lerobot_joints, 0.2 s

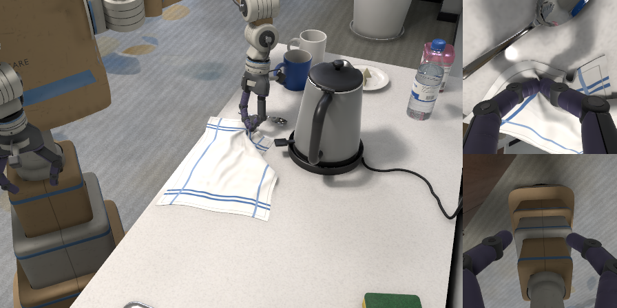R joints 125 -13 -108 100 -58 29 -59, 283 9 1007, -1 0 -100, -9 -100 1, 59, tips 0 -38 146, 0 37 147. L joints 80 117 -88 118 -69 11 -76, 174 534 924, 18 -19 -97, 97 22 14, 0, tips 0 6 144, 0 -6 144. Torso joints 519. Camera 1088 138 1690, -71 26 -65, 36 93 -2
{"right_j1.pos": 125.4, "right_j2.pos": -12.8, "right_j3.pos": -107.8, "right_j4.pos": 100.1, "right_j5.pos": -58.3, "right_j6.pos": 28.8, "right_j7.pos": -59.4, "right_grip.pos": 47, "right_thumb_x.pos": 0.0, "right_thumb_y.pos": -38.3, "right_thumb_z.pos": 145.9, "right_index_x.pos": 0.0, "right_index_y.pos": 37.1, "right_index_z.pos": 146.5, "left_j1.pos": 79.8, "left_j2.pos": 116.7, "left_j3.pos": -88.2, "left_j4.pos": 118.3, "left_j5.pos": -69.4, "left_j6.pos": 10.8, "left_j7.pos": -75.5, "left_grip.pos": 0, "left_thumb_x.pos": 0.0, "left_thumb_y.pos": 6.4, "left_thumb_z.pos": 144.2, "left_index_x.pos": 0.0, "left_index_y.pos": -6.2, "left_index_z.pos": 143.6, "t1.pos": 519.4}

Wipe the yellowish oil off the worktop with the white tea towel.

{"right_j1.pos": 125.4, "right_j2.pos": -12.9, "right_j3.pos": -107.9, "right_j4.pos": 99.9, "right_j5.pos": -58.3, "right_j6.pos": 29.0, "right_j7.pos": -59.4, "right_grip.pos": 47, "right_thumb_x.pos": 0.0, "right_thumb_y.pos": -38.5, "right_thumb_z.pos": 145.9, "right_index_x.pos": 0.0, "right_index_y.pos": 37.5, "right_index_z.pos": 146.6, "left_j1.pos": 79.7, "left_j2.pos": 116.4, "left_j3.pos": -89.0, "left_j4.pos": 117.8, "left_j5.pos": -68.8, "left_j6.pos": 10.3, "left_j7.pos": -75.7, "left_grip.pos": 0, "left_thumb_x.pos": 0.0, "left_thumb_y.pos": 1.7, "left_thumb_z.pos": 142.2, "left_index_x.pos": 0.0, "left_index_y.pos": 1.3, "left_index_z.pos": 141.5, "t1.pos": 519.2}
